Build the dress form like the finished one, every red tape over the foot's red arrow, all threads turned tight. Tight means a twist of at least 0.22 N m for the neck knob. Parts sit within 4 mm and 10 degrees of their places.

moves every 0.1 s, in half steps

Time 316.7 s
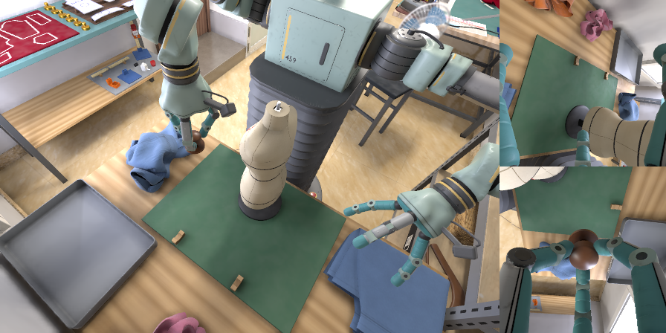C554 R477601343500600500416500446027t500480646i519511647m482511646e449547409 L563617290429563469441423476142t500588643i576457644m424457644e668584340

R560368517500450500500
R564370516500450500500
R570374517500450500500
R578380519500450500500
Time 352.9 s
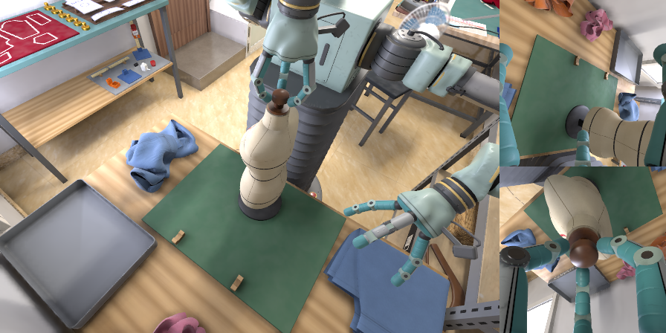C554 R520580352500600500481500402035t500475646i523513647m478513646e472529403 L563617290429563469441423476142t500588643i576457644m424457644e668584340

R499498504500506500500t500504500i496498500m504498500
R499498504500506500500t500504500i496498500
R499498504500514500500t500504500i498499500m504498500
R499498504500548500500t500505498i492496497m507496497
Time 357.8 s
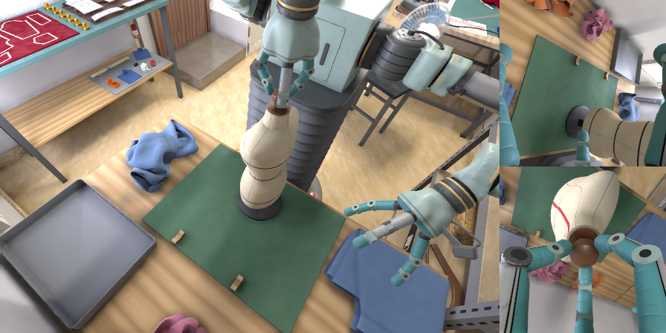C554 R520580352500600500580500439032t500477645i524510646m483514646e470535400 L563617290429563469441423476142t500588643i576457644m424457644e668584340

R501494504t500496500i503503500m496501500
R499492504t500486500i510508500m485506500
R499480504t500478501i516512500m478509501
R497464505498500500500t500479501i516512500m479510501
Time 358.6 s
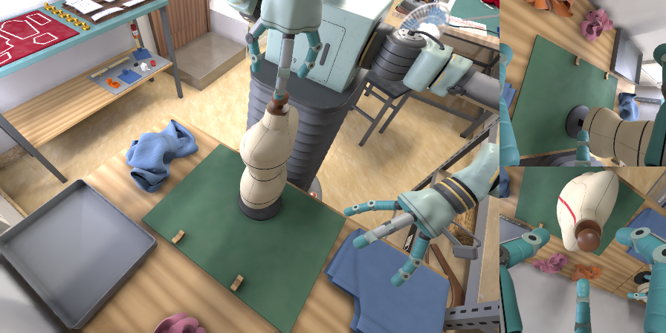C554 R518570353499600494581497442083t500450646i543525647m458525647e470529404 L564617290429563469441423476142t500588643i576457644m424457644e668584340

R448458536470480505500m499500500
R434468541466476506500
R426478548463474507500
R422490549461474509500
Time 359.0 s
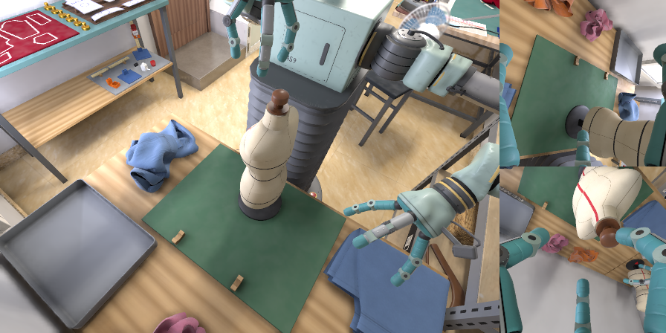C554 R507565358498597476588490454083t500450646i543525647m457525647e459528415 L563617291429563469441423476142t500588643i576457644m424457644e668584340

R420502550460474513500
R420512550460474513500
R422522551459474515500
R424528549459476517500
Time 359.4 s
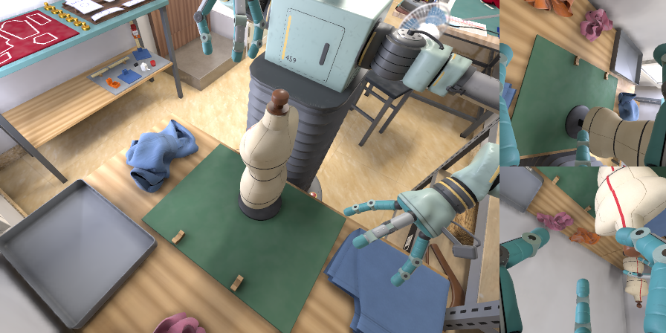C554 R495567365497589454595488470084t500450646i543525647m457525647e444534430 L563617291429563469441423476142t500588643i576457644m424457644e668584340

R426536548459476517500
R427538546460478519500
R431540545462480519500
R434538543465482518500
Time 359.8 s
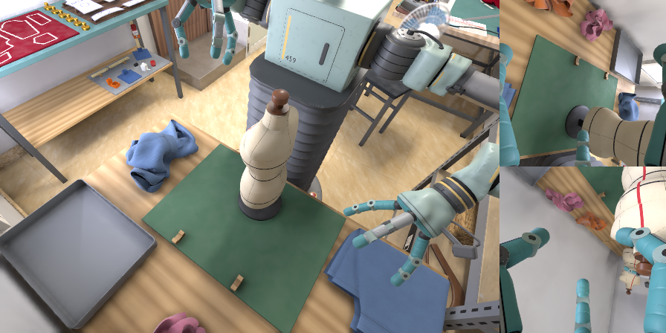C554 R483573371495576435598493484084t500450646i543525647m457525647e431545445 L563617291429563469441423476142t500588643i576457644m424457644e668584340

R441534539469484517500
R444532536473486516500
R451528533480490514500
R456524528485494509500
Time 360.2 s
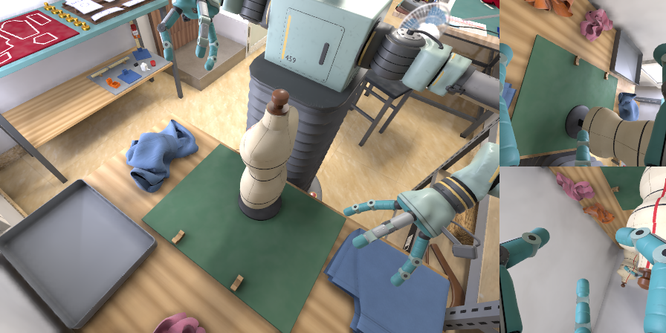C554 R474578376494566425600499492084t500450646i543525647m457525647e425556460 L563617291429563469441423476142t500588643i576457644m424457644e668584340

R470514519
hold
hold
hold
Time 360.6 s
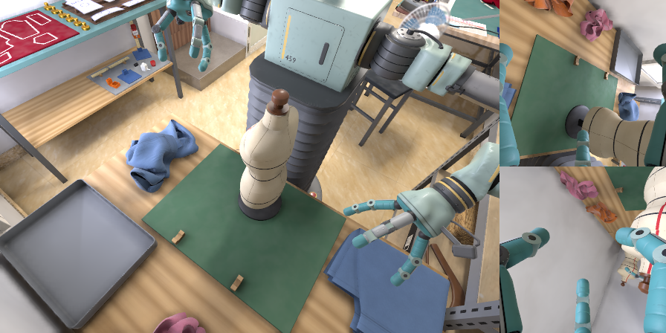C554 R471579377494564423600500493084t500450646i543525647m457525647e423561466 L563617291429564469441423476142t500588643i576457644m424457644e668584340

hold
hold
hold
R501500502
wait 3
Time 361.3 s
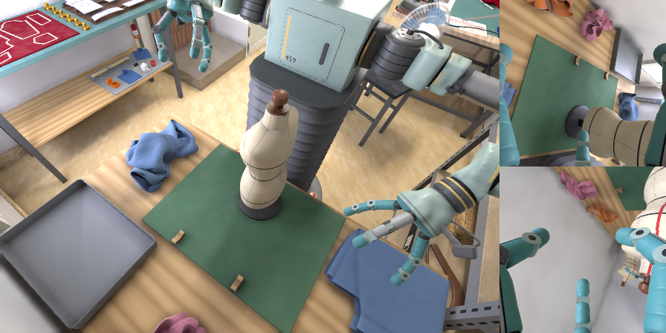C554 R471580377494564423600500492084t500450646i543525647m457525647e423561466 L563617291429563469441423476142t500588643i576457644m424457644e668584340

hold
hold
hold
hold
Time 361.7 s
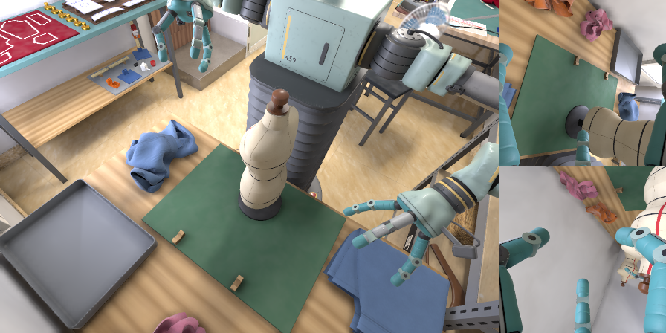C554 R471580377494564423600500492084t500450646i543525647m457525647e423561466 L563617291429563469441423476142t500588643i576457644m424457644e668584340

hold
hold
hold
hold
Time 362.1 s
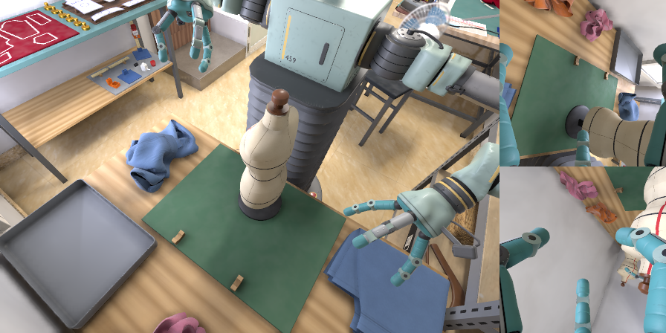C554 R471580377494564423600500492084t500450646i543525647m457525647e423561466 L563617291429563469441423476142t500588643i576457644m424457644e668584340

done
